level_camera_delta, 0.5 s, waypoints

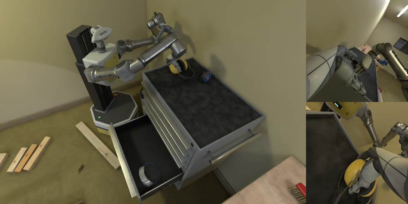R 156 659 918, 38 92 11, -54 13 83, 88, tips 10 -3 135, 25 98 136, 7 104 135, -11 97 131. L 83 518 1075, -29 40 -87, -93 10 35, 104, tips 9 10 133, 25 -112 135, 7 -113 135, -11 -113 131. Camera 1660, 0 75 66, 100 0 0

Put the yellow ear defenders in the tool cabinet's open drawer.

R494439498500500500485t499528502i498482500m500490500r500499500 L500500500500500500500
